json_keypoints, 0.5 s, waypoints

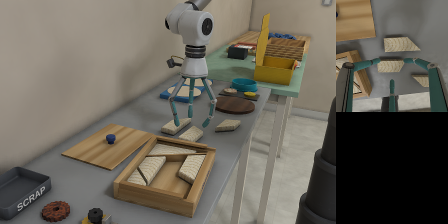R 426 -66 59, -1 0 -100, -59 -81 0, 80, tips 0 -47 200, 40 23 199, -40 23 199. Base. Camera 97 818 463, 39 -84 -37, -90 -43 4
{"arm": {"points": [426.8, -66.3, 179.2, 455.4, -25.8, 59.0, 396.5, -106.7, 59.3], "thumb": [0.0, -46.8, 199.5], "index": [40.3, 23.1, 199.3], "middle": [-39.7, 23.4, 199.1]}, "base": [0.0, 0.0, 0.000]}

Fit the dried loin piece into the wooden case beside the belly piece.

{"arm": {"points": [428.4, -69.2, 138.5, 457.4, -28.4, 18.4, 399.3, -110.4, 18.6], "thumb": [0.0, -46.5, 199.5], "index": [40.0, 23.7, 199.4], "middle": [-39.9, 23.6, 199.1]}, "base": [0.0, 0.1, 0.000]}
